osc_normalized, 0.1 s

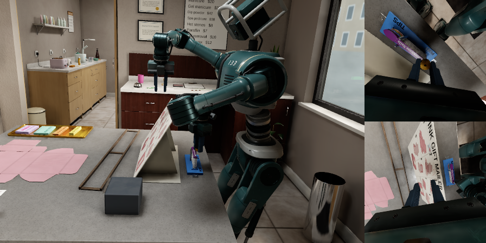R 408 -44 345, 0 -19 -98, -100 0 0, 28. L 234 57 108, 1 1 -100, -48 88 0, 23. Base. Camera 375 1177 547, -6 -96 -28, -100 4 5

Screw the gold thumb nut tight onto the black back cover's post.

[0.000, 0.000, 0.000, 0.000, 0.000, 0.000, 0.48, 0.019, 0.007, -0.012, 0.000, 0.000, 0.000, 1.00, 0.000, 0.000, 0.000]
